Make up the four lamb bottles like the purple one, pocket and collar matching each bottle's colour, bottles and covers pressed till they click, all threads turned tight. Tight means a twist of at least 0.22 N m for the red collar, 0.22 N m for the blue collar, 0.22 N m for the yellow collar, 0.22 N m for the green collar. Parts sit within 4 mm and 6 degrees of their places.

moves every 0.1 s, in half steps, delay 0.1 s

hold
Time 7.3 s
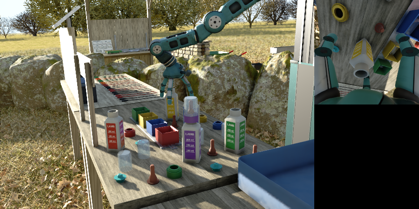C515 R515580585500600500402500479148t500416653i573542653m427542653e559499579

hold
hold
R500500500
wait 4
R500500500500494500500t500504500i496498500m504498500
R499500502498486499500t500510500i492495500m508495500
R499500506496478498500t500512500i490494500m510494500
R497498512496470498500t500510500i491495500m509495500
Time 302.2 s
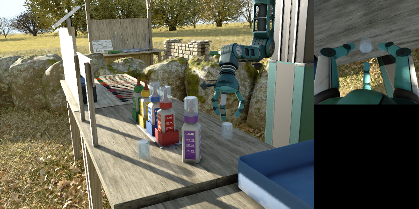C515 R563588529500600501542500591066t500459652i536521652m464521653e617529591

R501508498498502499500
R500500500
hold
R500502500t500503500i498499500m503498500
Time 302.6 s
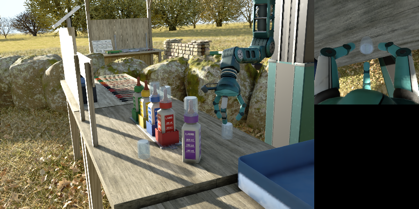C515 R564590529500600500544500590066t500459652i536521652m464521653e618529592

R500512500t500505500i496498500m505497500
R500524500t500505500
R498532499t500505500i496498500m505497500
R500534500t500505500i496498500m505497500
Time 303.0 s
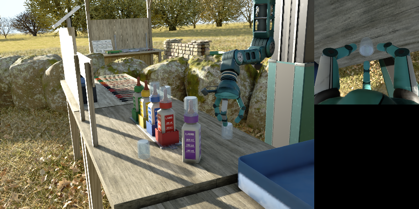C515 R564593529500600500544500590057t500464652i532519652m468518653e617529592

R499530502t500505500i496498500m505497500
R499524502t500505500i496498500m505497500
R500516500t500505500i496498500m505497500
R500510500t500505500i496498500m505497500
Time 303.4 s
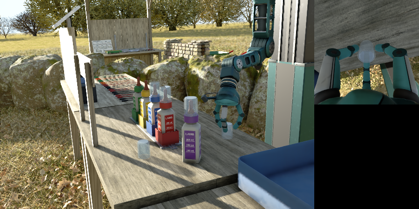C515 R564599529500600500544500590045t500470652i528516652m474515653e617529591

Rt500501500i496498500m501499499
R500502500t500507498i491495497m510494496
Rt500523489i472484485m529483483
Rt500536478i458476468m543475466
Rt500539475i455474462m545474460
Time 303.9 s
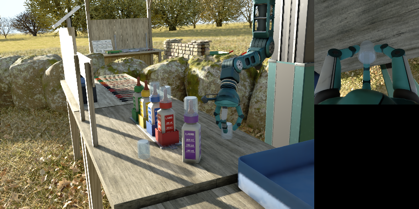C515 R564600529500600500544500590039t500473652i525515652m477513652e617529591

R500498500
R498484504m544475462
R494466508500502500500
R484450526500506500500
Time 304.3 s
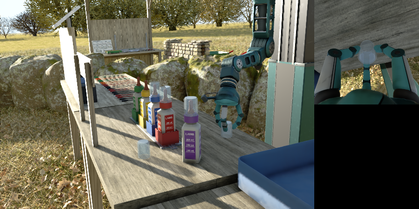C515 R563598529500600500544500590037t500474651i525514651m478513651e617529591

R474438543500508500500
R468436558503508499500
R462440566503510499500
R459442569500510500500
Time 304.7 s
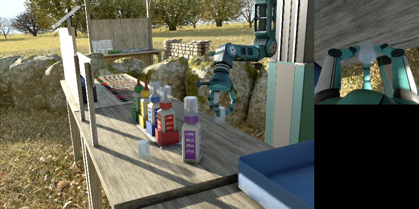C515 R558585540500600500549500587037t500474651i525514651m478513651e620529593

R460444567500510500500
R459446569502510501500
R457446569502508501500
R457446569503508499500
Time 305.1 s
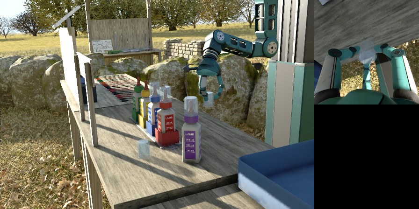C515 R549572555500600500556500583037t500474651i525514651m478513651e620529591

R458446571503510499500
R458446571502510501500
R457444569500508500500
R458442567501508498500
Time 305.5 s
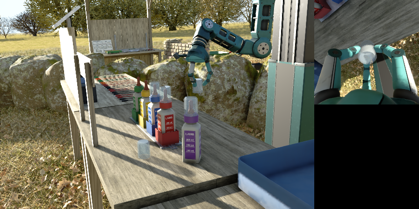C515 R539560571500600500561500579037t500474651i525514651m478513651e612529589

R460442566503510499500
R462442562503508499500
R464444556500506500500
R474456543500506500500
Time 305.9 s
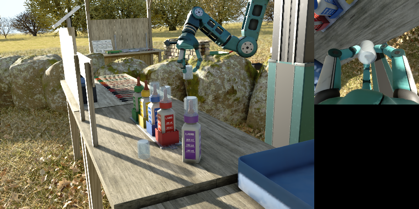C515 R531547585500600500566500575037t500474651i525514651m478513651e598527591

R484470528
R493484512
hold
hold
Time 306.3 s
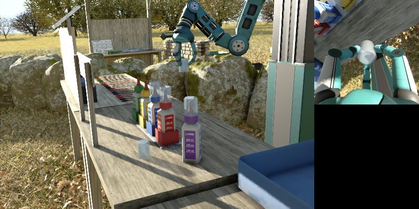C515 R528541590500600500567500574037t500474651i525514651m478513651e590525593

hold
hold
hold
B503500500
B514500500
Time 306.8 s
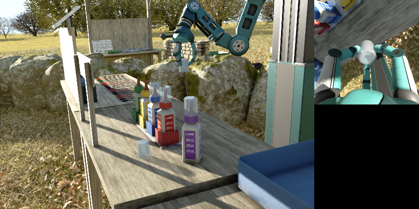C515 R528542590500600500567500574037t500474651i525514651m478513651e590525593

B528500501
B542500501
B552500502
B557500502
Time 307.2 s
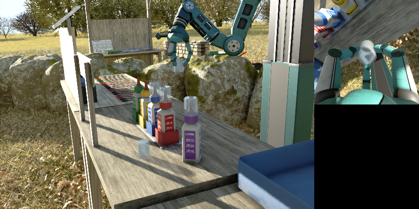C515 R519541586499600500567500574037t500474651i525514651m478513651e580525589

B557500502
B553500502
B546500502
B535500501
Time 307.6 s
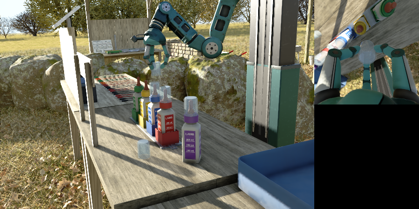C515 R493542576501600500567499574037t500474651i525514651m478513651e556525580

B521500501
hold
hold
hold
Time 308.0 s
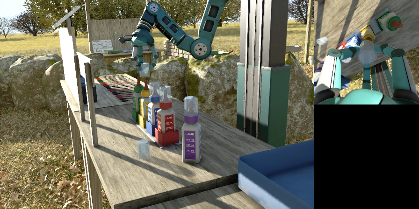C515 R483542572501600500567499575037t500474651i525514651m478513651e546525576

hold
hold
Ri456473462m544476463
hold
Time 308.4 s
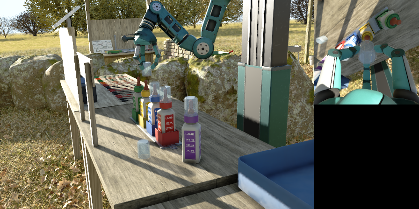C515 R485541572500600500567500574037t500474651i525514651m478513651e547525576

hold
hold
R502520505
R499542506
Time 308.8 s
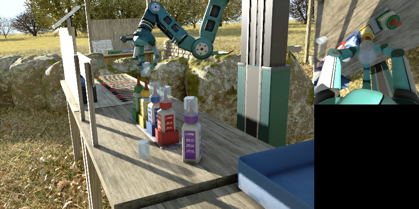C515 R485542572500600500567500574037t500474651i525514651m478513651e547525576

R498550504
R499548502
R502546501
R503540499
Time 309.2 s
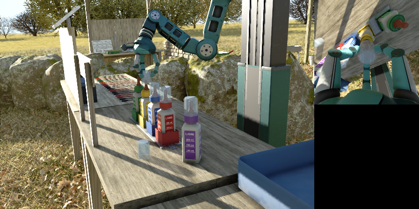C515 R485552573501600500567499574037t500474651i525514651m478513651e552527576

R501538498
R500536500
R500534500i456474464m544474461
R498538499
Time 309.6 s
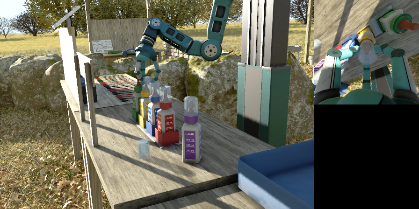C515 R485558573499600500567501574037t500475651i525514651m477513651e556527575

R496538500
hold
R489504500501500498500
hold
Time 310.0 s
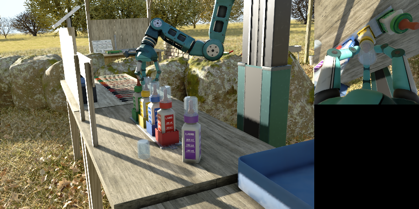C515 R485558573497600500567502575036t500475650i525514650m478513651e557528575

hold
R498502499
hold
R500500500
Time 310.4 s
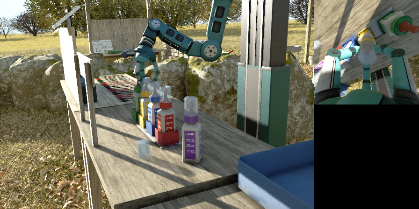C515 R484559573498600500567501575037t500474650i525514651m478513651e556528575

R498498499
R498496499
hold
R500496500
